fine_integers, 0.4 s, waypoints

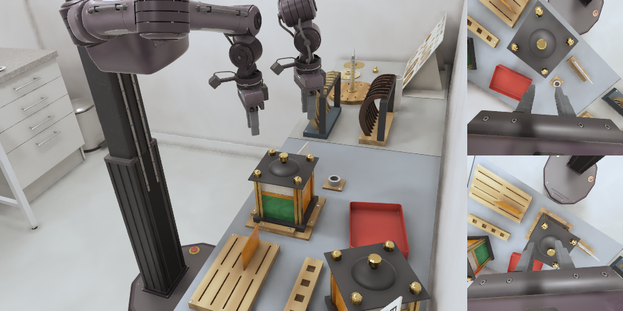R 387 -59 334, 0 0 -100, -57 82 0, 36. L 507 59 334, 0 0 -100, -56 83 0, 36. Base. Camera 805 -986 882, -40 75 -53, 91 40 -11
38711,-5898,33370,-9298,29985,41,3589,50651,5852,33395,9187,-30026,45,3625,0,0,0

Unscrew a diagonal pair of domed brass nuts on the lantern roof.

38745,-5974,22657,-8779,30149,47,3589,50711,5878,22662,8731,-30151,37,3625,-1,-3,4
